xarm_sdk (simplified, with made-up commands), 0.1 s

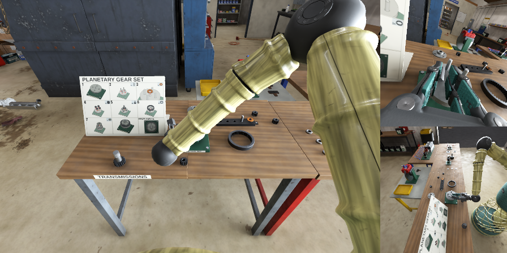R 694 159 957, 95 -6 -31, -6 -100 1, 19. Base. Camera 134 17 1449, 75 16 -64, 20 -98 0
arm.set_servo_cartesian([693.7, 159.0, 957.4, 178.4, -71.7, -2.1])
arm.set_gripper_position(144)
base.move(0.0, 0.0, 0.0)

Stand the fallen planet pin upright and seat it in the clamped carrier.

arm.set_servo_cartesian([698.0, 158.7, 956.3, 178.3, -71.7, -2.1])
